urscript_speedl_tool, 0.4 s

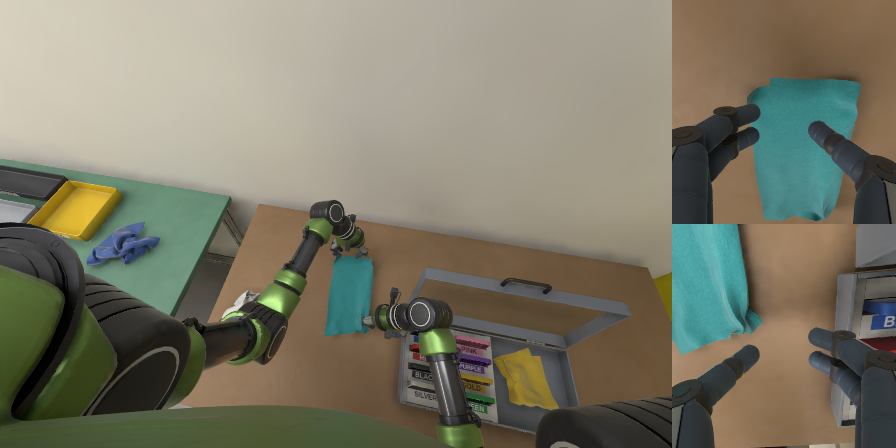R 136 840 167, 0 100 1, 98 0 -19, 43, tips 0 -30 145, 12 29 147, -12 29 147. L 42 853 414, 0 100 2, 97 1 -24, 42, tips 0 30 146, 12 -29 147, -12 -29 147. Base. Camera 1775, 0 85 53, 100 0 0

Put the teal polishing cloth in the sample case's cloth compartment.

speedl(in_tool([-0.001, -0.014, 0.002, -0.07, 0.23, -0.50]), a=5) # right
rq_move(153) # right
set_thumb([0.000, 0.000, 0.000]) # right
set_index([0.000, 0.000, 0.000]) # right
set_middle([0.000, 0.000, 0.000]) # right
speedl(in_tool([-0.010, -0.018, 0.000, 0.08, 0.26, 0.46]), a=5) # left
rq_move(154) # left
set_thumb([0.000, 0.000, 0.000]) # left
set_index([0.000, 0.000, 0.000]) # left
set_middle([0.000, 0.000, 0.000]) # left
set_base([0.000, 0.000, 0.000])
